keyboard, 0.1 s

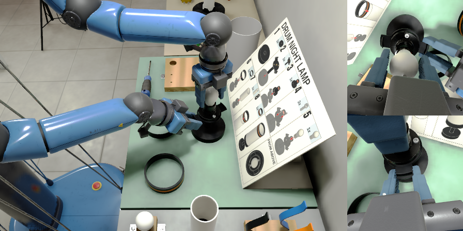R 27 672 512, 62 71 34, 49 -1 -87, 28. L 75 600 538, 0 100 0, -89 0 -47, 54. Base. Camera 1554, -4 78 62, 100 5 0

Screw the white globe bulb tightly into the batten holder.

R> x28 L> q13
